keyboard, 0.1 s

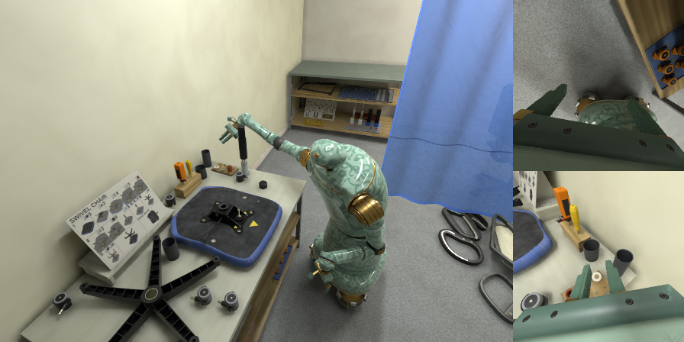R -274 887 1666, -76 54 -36, -54 -23 81, 26. L 270 1316 880, -5 99 15, -29 -15 95, 110. Base. Camera 1745, -3 57 82, 100 5 0

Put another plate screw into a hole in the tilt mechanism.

R> d5 f27 w2 k2 e2 l3
